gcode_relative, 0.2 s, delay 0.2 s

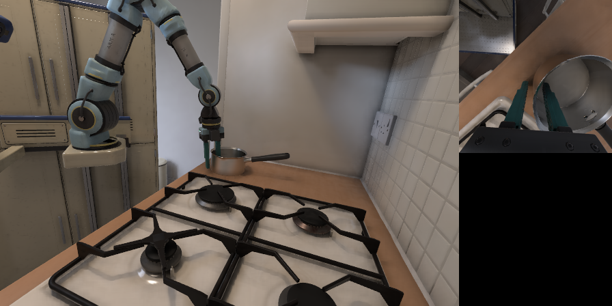R 533 -275 24, 9 0 -100, 100 -2 9, 28. Camera 266 -967 298, 41 86 -29, 91 -41 7

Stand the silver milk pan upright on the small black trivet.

G91 G1 X0.0 Y0.0 Z0.0 A0.0 B0.0 C0.0 S0.2
